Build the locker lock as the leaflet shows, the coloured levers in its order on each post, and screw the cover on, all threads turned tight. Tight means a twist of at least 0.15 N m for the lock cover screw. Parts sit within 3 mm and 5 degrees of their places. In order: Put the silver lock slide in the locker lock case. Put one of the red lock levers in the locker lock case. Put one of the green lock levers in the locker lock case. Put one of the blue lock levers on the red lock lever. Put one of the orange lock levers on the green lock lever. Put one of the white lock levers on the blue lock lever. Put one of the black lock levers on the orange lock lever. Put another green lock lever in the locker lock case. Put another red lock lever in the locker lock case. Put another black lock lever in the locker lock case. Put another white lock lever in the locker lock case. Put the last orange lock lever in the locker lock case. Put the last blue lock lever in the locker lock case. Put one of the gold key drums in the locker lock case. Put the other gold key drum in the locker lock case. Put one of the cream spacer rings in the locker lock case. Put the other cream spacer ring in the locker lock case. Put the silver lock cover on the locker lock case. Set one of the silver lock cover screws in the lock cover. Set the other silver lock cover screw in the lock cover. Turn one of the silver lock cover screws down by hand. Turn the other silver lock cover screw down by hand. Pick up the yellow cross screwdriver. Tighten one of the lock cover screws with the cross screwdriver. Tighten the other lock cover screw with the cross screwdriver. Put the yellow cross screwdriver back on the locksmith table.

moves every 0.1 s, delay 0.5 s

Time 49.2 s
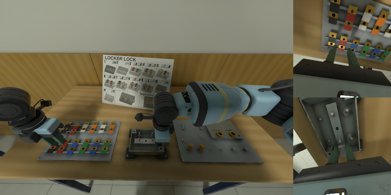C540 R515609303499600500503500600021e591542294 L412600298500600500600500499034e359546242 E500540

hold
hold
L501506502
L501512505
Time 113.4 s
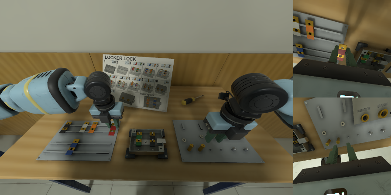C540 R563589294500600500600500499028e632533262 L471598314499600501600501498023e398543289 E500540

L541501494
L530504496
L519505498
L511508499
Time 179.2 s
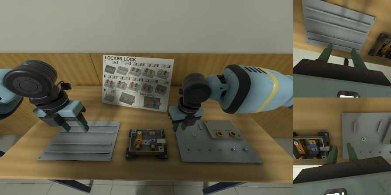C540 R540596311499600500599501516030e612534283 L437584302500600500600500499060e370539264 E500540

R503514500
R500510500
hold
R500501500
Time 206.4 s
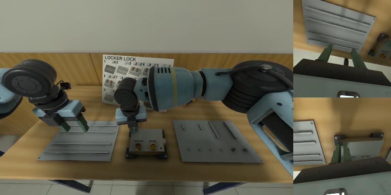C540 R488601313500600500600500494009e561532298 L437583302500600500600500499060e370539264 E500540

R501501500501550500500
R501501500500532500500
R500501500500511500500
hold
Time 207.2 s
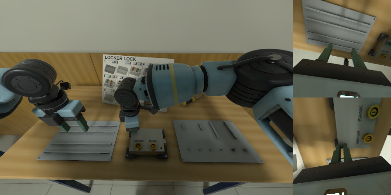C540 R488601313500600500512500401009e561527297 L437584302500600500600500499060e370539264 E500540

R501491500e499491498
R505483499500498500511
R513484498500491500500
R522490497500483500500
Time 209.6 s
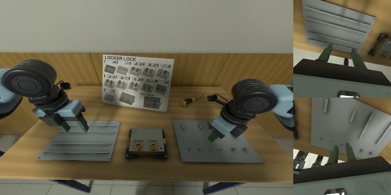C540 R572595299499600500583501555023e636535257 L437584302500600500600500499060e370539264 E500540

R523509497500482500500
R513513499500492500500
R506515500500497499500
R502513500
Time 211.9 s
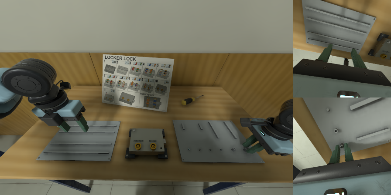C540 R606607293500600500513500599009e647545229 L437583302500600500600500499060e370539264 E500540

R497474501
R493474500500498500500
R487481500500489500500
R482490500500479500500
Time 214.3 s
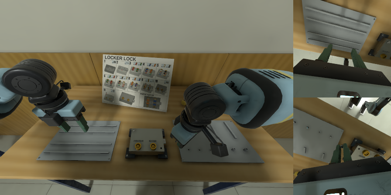C540 R532594293500600500423500436009e610529283 L437584302500600500600500499060e370539264 E500540

R494510500500495501500
R498511500
R499507500
hold
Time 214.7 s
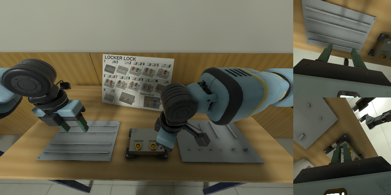C540 R519595293501600500459500409009e594530292 L437583302500600500600500499060e370539264 E500540

hold
hold
hold
hold
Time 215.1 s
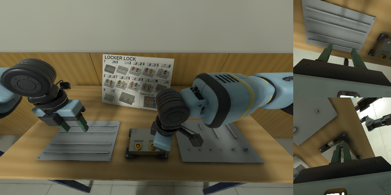C540 R517599293500600500463500407009e593533293 L437583302500600500600500499060e370539264 E500540

hold
R500501500501499500500
R500503500
R500505500
R500506500500500499500
R500504500
R500500500500500500500
hold
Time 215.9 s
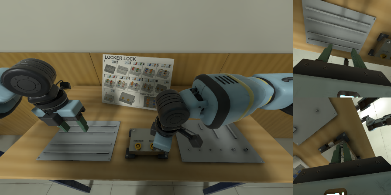C540 R517599293500600501464500407009e593533293 L437583302500600500600500499060e370539264 E500540

hold
hold
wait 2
R500500500500524500495
R500500500500548501500e501496499
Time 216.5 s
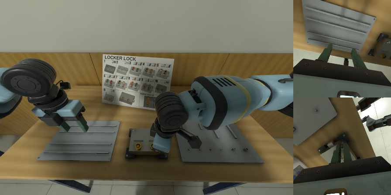C540 R517601293500600501464501407009e592533293 L437583302500600500600500499060e370539264 E500540

R500500500500556501500
R500500500500556500500
R500500500500557500500e499496500
R500500500500557500500
R500500500500557500500e498493499
R500500500500558500500
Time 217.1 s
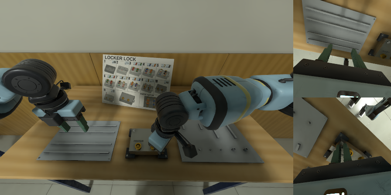C540 R517601293500600500426500432009e592533293 L437584302500600500600500499060e370539264 E500540

R501500500500558500500
R501500500500557500500e500495499
R501500500500557500500
R501500500500558500500
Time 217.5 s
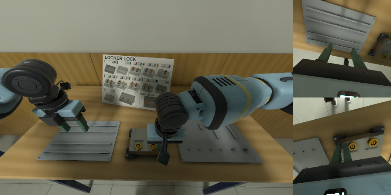C540 R517601293500600500402500522009e592531293 L437584302500600500600500499060e370539264 E500540

R501500500500558500500e498493499
R501500500500557500500
R501501500500557500500
R501501500500557500500e498493499
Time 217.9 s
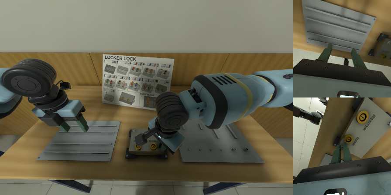C540 R517600293500600501453499589009e592528292 L437583302500600500600500499060e370539264 E500540

R501501499500557500500
R501501499499557500500
R501501499499557500500e498494499
R501501499500557500500
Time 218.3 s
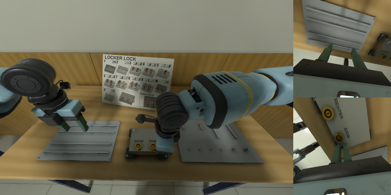C540 R517601293500600501527499596009e591527292 L437583302500600500600500499060e370539264 E500540

R501501499500557500500e498491498
R501501499500557500500
R501501499500558500500
R500501499500557501500e498492498
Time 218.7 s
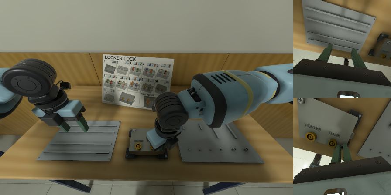C540 R517601293500600501591500542009e590525292 L437583302500600500600500499060e370539264 E500540

R500501499500557501500
R500501499500553500500
R500501499500533500500
R500501499500511500500
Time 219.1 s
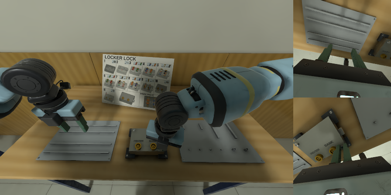C540 R517601293501600501591500458009e589521291 L437583302500600500600500499060e370539264 E500540

hold
hold
R500501499499500500510
R500501499499500500504
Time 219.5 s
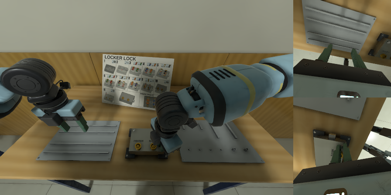C540 R517601293500600501534501406009e588518290 L437583302500600500600500499060e370539264 E500540

R500500499500496500500
R500495501500476500500e502498499
R500490501500456500500e504500499
R500492500500447500500e505503500
R500496500500445500500e504506501
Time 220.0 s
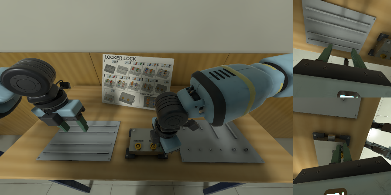C540 R517601293500600501529500404010e588518290 L437583302500600500600500499060e370539264 E500540

R500499500500445500500e503507501
R500500500500445500500
R500500500500444499500
R500500500500444500500e500508502
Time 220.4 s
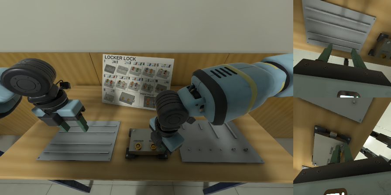C540 R517599293500600501560500420013e589518290 L437583302500600500600500499060e370539264 E500540

R500501500500445500500
R500500500500445500500
R500500500500445499500e500505501
R500500501500445499500
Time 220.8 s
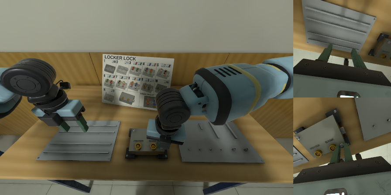C540 R517598293500600501600500490013e590521291 L437583302500600500600500499060e370539264 E500540

R499500500500445500500
R500500500500446500500e502506501
R500501500500445499500
R499501501500444499500e501502501
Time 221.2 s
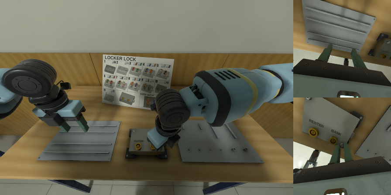C540 R517598293500600501574500568013e592526292 L437584302500600500600500499060e370539264 E500540

R500501500500445500500
R500500500500445500500
R500500500500445500500e500505501
R500501500500444500500
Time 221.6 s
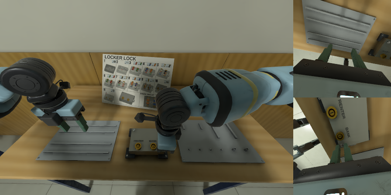C540 R517598293500600501489499599013e592529292 L437583302500600500600500499060e370539264 E500540

R500500501500445500500
R500501500500445500500e500502501
R500500500500445500500
R500500500500445500500
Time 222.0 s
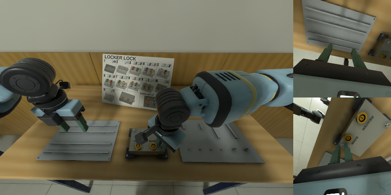C540 R517598293500600500426500567013e592530292 L437583302500600500600500499060e370539264 E500540

R500502500500444500500e499506501
R500503500501445500500
R500504500501445500500e500504500
R500506500500448500500e500504501 Le500498498
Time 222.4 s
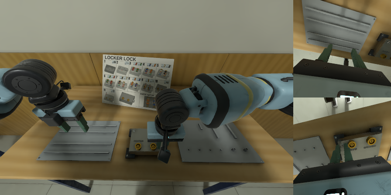C540 R516599294500600500401500489013e592532293 L437583302500600500600500499060e370539264 E500540

R500507500500468500500
R500506499499489499500
R499500501500498500500
R500501500500500500487
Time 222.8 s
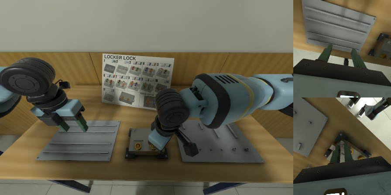C540 R516598293500600500441500419013e593534293 L437582302500600500600500499060e370538264 E500540

hold
hold
hold
R500500500500504500500
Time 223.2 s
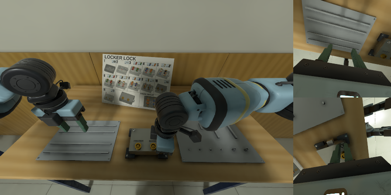C540 R516601293500600500487500401013e592536293 L437583302500600500600500499060e370539264 E500540

R500500500500524500500
R500500500500544500500
R500500500500553500500e500498500
R500500500500555500500
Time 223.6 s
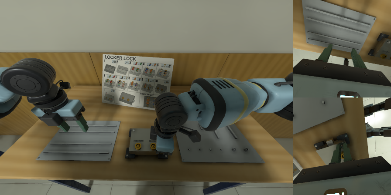C540 R516602293500600500487500401009e592536293 L437583302500600500600500499060e370539264 E500540

R500500500500556500500e501494499
R500500500500556500500
R500500500500556500500
R500500500500556500500e501497500
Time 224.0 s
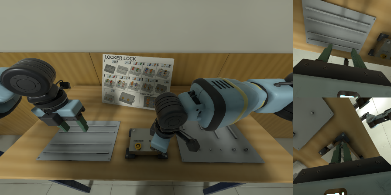C540 R516602293500600500446500416009e592536293 L437583302500600500600500499060e370539264 E500540

R500500499500555500500
R499500499501555500500
R499500500500556500500e500497500
R499500500500555501500
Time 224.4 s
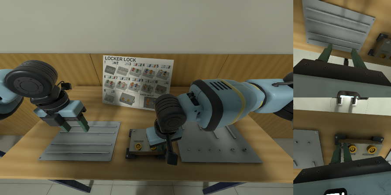C540 R516603294500600500400500495009e592536294 L437585303500600500600500499060e370539264 E500540

R499500500500555501500e501495499
R499500500500556501500
R499500500500555500500
R499500500500555500500e498497501
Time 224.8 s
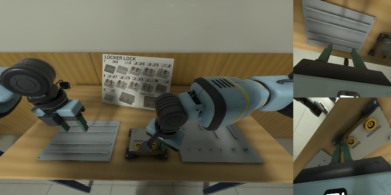C540 R517602293501600500430500571009e592534293 L437583302500600500600500499060e370539264 E500540

R499500501500556501500
R499500501500556501500e499496499
R499500501501556500500
R499500501501556500500
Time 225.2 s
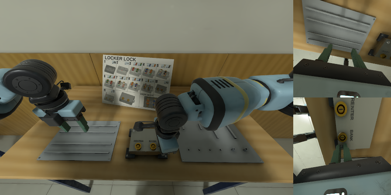C540 R517603294500600500496500600009e592533293 L437584302500600500600500499060e370539264 E500540

R499500501500555501500e498495499
R499500501500555501500
R499501501501556500500
R500501502501556500500e499497500
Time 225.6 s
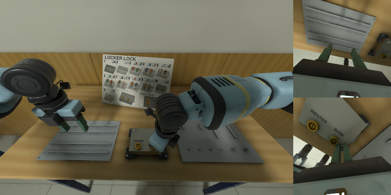C540 R517602293500600500571500570009e592531293 L437583302500600500600500499060e370539264 E500540

R500501501500556501500
R500501501500555501500e499494498
R500501501500555500500
R500501501500552500500
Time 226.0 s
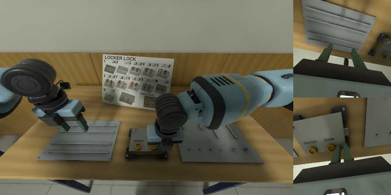C540 R517602293500600500600500494009e591529293 L437583302500600500600500499060e370539264 E500540

R500501501501532500500
R500501501500512500500
hold
hold
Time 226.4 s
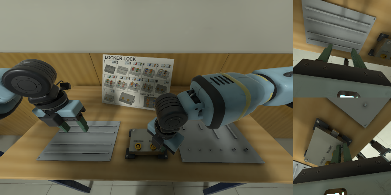C540 R516601293500600500562500421009e591526292 L437583302500600500600500499060e370538264 E500540

R501501500500499500510
R501501500500499500503
R500498500500487500500
R500492500500465500500
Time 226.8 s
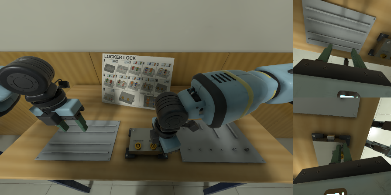C540 R516601293500600500526500404009e590525292 L437582302500600500600500499060e370538264 E500540

R500490500500450500500e502499499
R500494500500445499500e502500500
R500497500500445499500e501504501
R499499500500444500500
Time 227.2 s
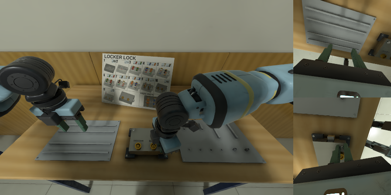C540 R517601293500600500529500404012e591525292 L437582302500600500600500499060e370538264 E500540

R500500500500444500500
R500500500500444500500e501506501
R500500500500445500500
R500500500500444500500e502502500
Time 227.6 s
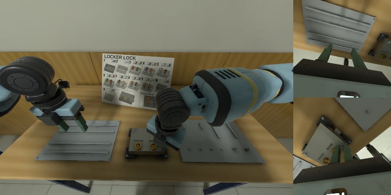C540 R517598293500600500586500449012e591525292 L437582302500600500600500499060e370538264 E500540

R500500500500444500500
R500500500500445499500
R500500500500444499500e500506502
R500500500500444500500
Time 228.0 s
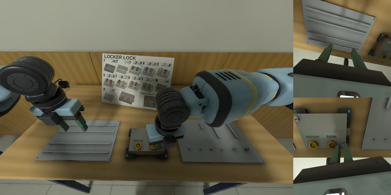C540 R516598293500600500592500540012e592530292 L437582302500600500600500499060e370538264 E500540

R500500501500445500500e501501501
R501500500500445500500
R500499500500445500500
R500500500500444500500e500503501
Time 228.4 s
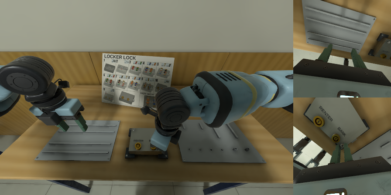C540 R516597293500600500541500591012e592531292 L437582302500600500600500499060e370538264 E500540

R500500501501444500500
R500500500501445500500
R500500500500444500500e500502500
R500500500500445499500
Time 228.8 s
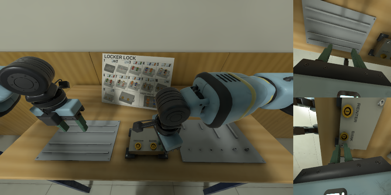C540 R517597293500600500450500586012e593534293 L437582302500600500600500499060e370538264 E500540

R500500500500445499500
R500501500500444500500
R500500500500444500500e501502500
R500502500500444500500
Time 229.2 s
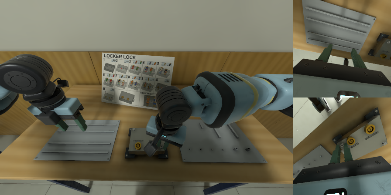C540 R517596293500600500405500530012e593534293 L437581301500600500600500499060e370538264 E500540

R500504500500444500500
R500506500500444500500e501506500
R500506500500457500500e500503500
R500506500500480500500
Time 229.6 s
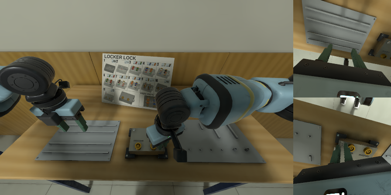C540 R517597293500600500420500440012e593537293 L437582302500600500600500499060e370538264 E500540

R500504500500495500500
hold
R500500500500500500487
hold
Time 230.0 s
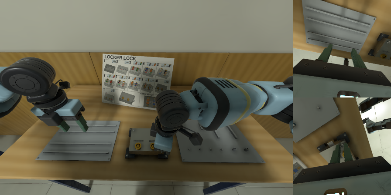C540 R517600293500600500479500402012e593540293 L437583302500600500600500499060e370539264 E500540

hold
hold
R500500501500513500500
R500500501500535500500
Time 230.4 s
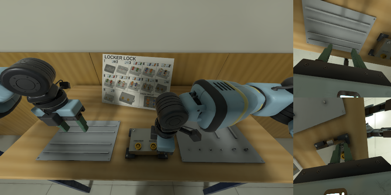C540 R517601293500600500489500401012e593540293 L437583302500600500600500499060e370539264 E500540

R500500501500551500500e500496500
R500500501500555500500
R500500500500555500500
R500500500501555500500
R500500500500555500500e499496500
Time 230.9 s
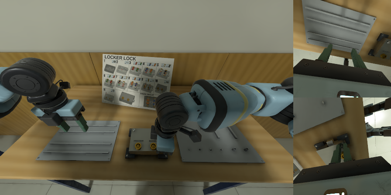C540 R517601293500600500474500403009e593541294 L437583302500600500600500499060e370539264 E500540

R500500501500556500500
R500500501500556500500
R500500501500555500500e499498500
R500500500500555500500
